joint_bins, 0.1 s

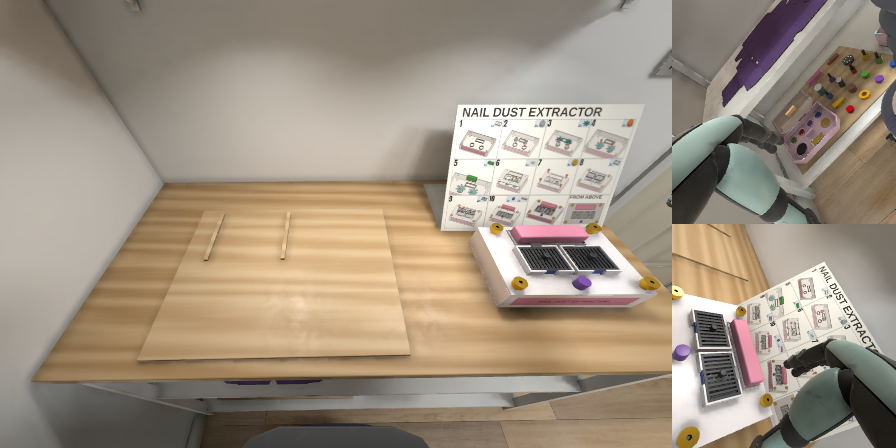R joints 25 80 24 65 137 -121 -10, 439 -598 1021, 0 1 -100, 80 60 1, 81, tips 12 -11 103, 18 90 104, 4 90 105. L joints -37 25 -17 81 39 9 -22, 70 331 469, 0 0 -100, -100 0 0, 81, tips 13 10 103, 18 -89 104, 3 -89 105. Torso joints 195. Base. Head 0 38. Camera 173 -1 1312, 66 0 -75, 0 -100 0

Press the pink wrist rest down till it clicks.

done
